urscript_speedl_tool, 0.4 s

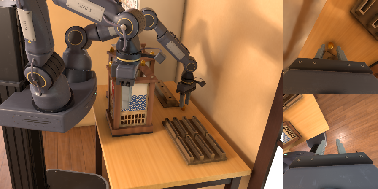R -18 392 745, 0 100 0, -10 0 -99, 36. L 274 717 1374, 0 100 0, -69 0 -72, 40. Base. Camera 756, 3 44 90, 100 -6 0

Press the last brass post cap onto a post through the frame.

speedl(in_tool([0.000, 0.000, 0.000, 0.00, 0.00, 0.00]), a=5) # right
rq_move(172) # right
speedl(in_tool([-0.003, 0.000, 0.054, -0.01, -0.01, -0.01]), a=5) # left
rq_move(163) # left
set_base([0.000, 0.000, 0.000])
